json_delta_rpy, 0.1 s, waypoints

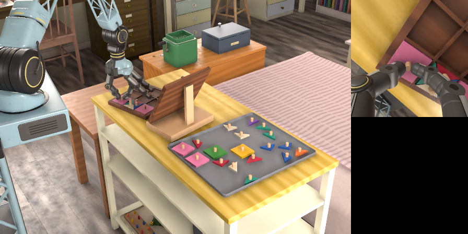R 486 379 44, 0 0 -100, 84 -54 0, 6, tips 0 -18 176, 30 126 156, 0 12 178, -30 126 156. Base. Camera -34 -1352 983, 35 79 -51, 90 -43 -4

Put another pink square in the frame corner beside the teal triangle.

{"arm": {"position": {"x": -0.5, "y": 0.0, "z": 0.2}, "rotation": {"roll": -0.2, "pitch": -0.6, "yaw": -0.1}, "grip": 0.16, "thumb": {"thumb_x": 0.0, "thumb_y": -11.9, "thumb_z": -0.3}, "index": {"index_x": 0.0, "index_y": 1.9, "index_z": -1.9}, "middle": {"middle_x": 0.0, "middle_y": 6.7, "middle_z": -1.0}, "ring": {"ring_x": 0.0, "ring_y": 2.4, "ring_z": -2.7}}, "base": {"forward": 0.4, "left": 0.0, "turn_left": 0.0}}
